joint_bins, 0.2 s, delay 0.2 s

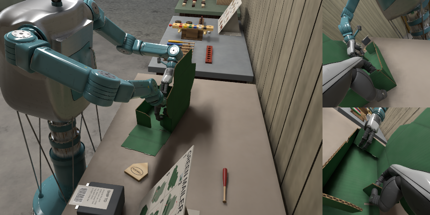R joints 85 16 -111 90 50 -36 43, 483 35 41, 2 -1 -100, 59 81 0, 0, tips 18 36 108, 19 49 108, 6 45 61. L joints 31 41 -24 83 89 -85 -78, 441 257 37, -2 -13 -99, 2 99 -13, 55, tips 15 -17 125, 21 -80 125, 4 -94 125. Torso joints 306. Base. Camera 685 -1021 777, -17 83 -53, 98 22 3

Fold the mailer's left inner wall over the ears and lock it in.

128 128 128 128 128 128 128 0 128 128 128 128 128 128 128 128 128 129 127 127 129 127 128 130 137 128 127 128 128 128 128 128 128 128 128 128 128 128
